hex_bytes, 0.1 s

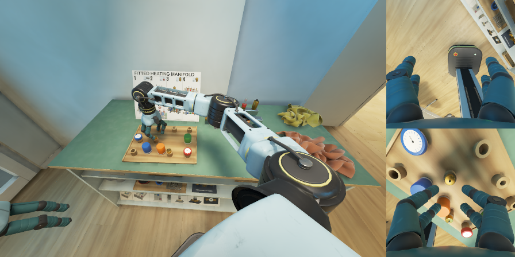R -186 463 451, 1 100 -1, 69 0 73, 36, tips 18 -26 131, 19 26 131, -19 26 131, -19 -26 131. L -345 345 33, 0 100 0, 75 0 66, 112, tips 19 66 131, 19 -66 131, -19 -66 131, -19 66 131. Base. Head -41 44. Camera 553, 0 69 72, 100 0 0

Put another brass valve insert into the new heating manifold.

800800800800800800AC2800800800800800800800800800800800800800800800800800800000800800800800800800800800800800800800800800800800800
